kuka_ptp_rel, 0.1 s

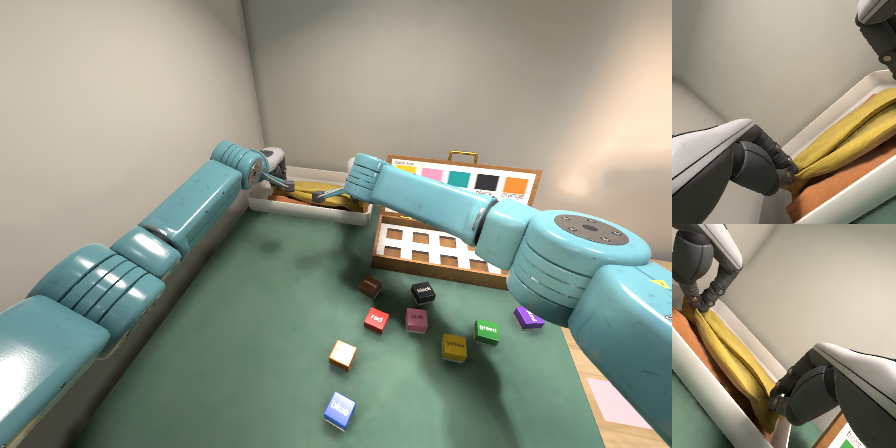R joints 88 4 -86 50 25 -53 70, 758 -45 58, 36 -2 -93, 93 -4 36, 0, tips 16 35 123, 21 46 124, 3 43 124. L joints 76 5 -40 38 21 -39 20, 802 135 60, 37 -5 -93, -92 11 -37, 0, tips 11 -43 123, 21 -47 124, 4 -56 123. Torso joints 257. Base. Head 0 40. Camera 174 0 461, 76 0 -64, 0 -100 0

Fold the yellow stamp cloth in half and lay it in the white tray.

R: PTP_REL {A1 0.15, A2 -0.06, A3 0.34, A4 -0.12, A5 1.33, A6 -0.51, A7 -1.17}
L: PTP_REL {A1 -0.33, A2 0.43, A3 -0.13, A4 1.36, A5 -0.19, A6 -1.37, A7 0.13}
L: SET_index({index_x 0.5, index_y -1.0, index_z 0.3})
